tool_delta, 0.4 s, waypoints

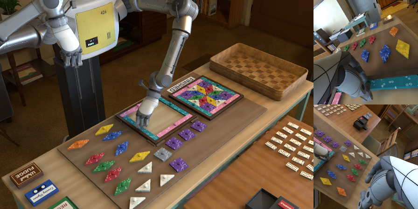R -318 640 1112, -27 93 26, 65 37 -66, 11, tips 17 31 122, 18 70 123, 7 47 80, -10 44 71. L -77 1058 1245, -14 99 -1, 37 7 93, 0, tips 18 -40 123, 19 -61 124, 7 -47 74, -11 -45 65. Base. Camera 1092, 0 60 80, 100 0 0

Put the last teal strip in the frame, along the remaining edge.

R499500500500500500501t500500500i499500500m500500500r500500500 L500499497500500500500t500501499i500499500m500500500r500500500 B500500500
